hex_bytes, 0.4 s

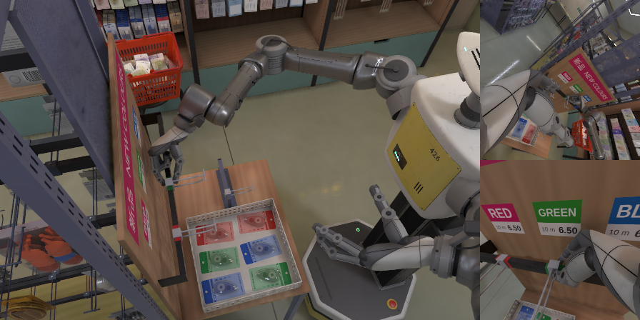R -199 851 521, 10 77 -63, -98 -3 -20, 6, tips 16 36 134, 17 66 136, 7 49 67, -11 46 60. L 191 580 290, -44 18 88, 79 -38 48, 104, tips 9 10 133, 25 -112 135, 6 -113 135, -11 -113 131. Camera 1252, 0 82 57, 100 0 0

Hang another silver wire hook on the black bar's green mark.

7D07FC839800800800FFF800800800800800800800800800800800800800800800800800800000800800800800800800800800800800800800
